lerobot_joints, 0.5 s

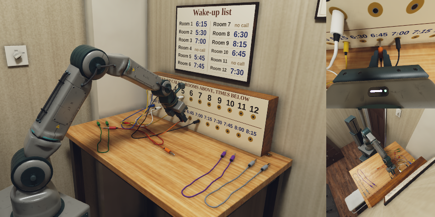R joints 32 27 16 93 -15 21 9, 692 -226 68, 61 -19 -77, -30 -95 0, 13. Torso joints 305. Camera -378 -719 497, 83 47 -31, 49 -87 2
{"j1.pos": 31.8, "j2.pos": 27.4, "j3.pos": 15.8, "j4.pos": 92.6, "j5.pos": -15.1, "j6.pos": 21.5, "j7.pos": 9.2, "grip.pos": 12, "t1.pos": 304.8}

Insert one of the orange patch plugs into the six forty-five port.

{"j1.pos": 30.4, "j2.pos": 31.4, "j3.pos": 15.1, "j4.pos": 86.1, "j5.pos": -15.6, "j6.pos": 23.5, "j7.pos": 9.2, "grip.pos": 0, "t1.pos": 304.8}
